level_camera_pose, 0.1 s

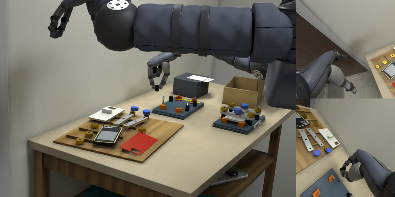R 61 476 1747, 0 100 0, -100 0 8, 3, tips 15 33 124, 16 57 126, 7 45 63, -10 42 56, -22 42 51. L -164 221 1255, 0 100 0, 95 0 -30, 96, tips 15 12 123, 21 -106 124, 4 -106 125, -13 -107 122, -28 -104 102. Base. Camera 578, 2 29 96, 100 -6 0
R515619687500600500400500508003t500500500i500500500m500500500r500500500l500500500 L459555564500600500595500470096t500500500i500500500m500500500r500500500l500500500 B500500500

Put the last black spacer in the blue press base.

R521622693500600500400500509000t502513496i502487496
